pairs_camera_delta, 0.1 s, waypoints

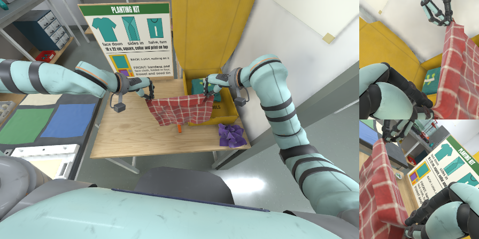R 108 -104 484, -18 39 90, -76 -64 12, 0, tips 13 33 105, 19 42 105, 3 43 105. L -111 -91 477, 19 37 91, -71 69 -14, 0, tips 12 -31 105, 18 -42 105, 4 -40 105. Base. Head 7 55. Camera 1442, -1 -53 -85

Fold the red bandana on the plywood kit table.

R: position x=-27 y=-4 z=-3 rotation rx=-0.2 ry=+0.1 rz=-0.5 thumb thumb_x=+1 thumb_y=+12 thumb_z=-4 index index_x=-2 index_y=-8 index_z=-3 middle middle_x=+0 middle_y=-3 middle_z=-1 | L: position x=-27 y=-3 z=-3 rotation rx=+0.0 ry=+0.0 rz=+0.8 thumb thumb_x=+2 thumb_y=-12 thumb_z=-4 index index_x=-1 index_y=+8 index_z=-3 middle middle_x=+0 middle_y=+3 middle_z=-2 | base forward=+0 left=+0 turn_left=+0.0
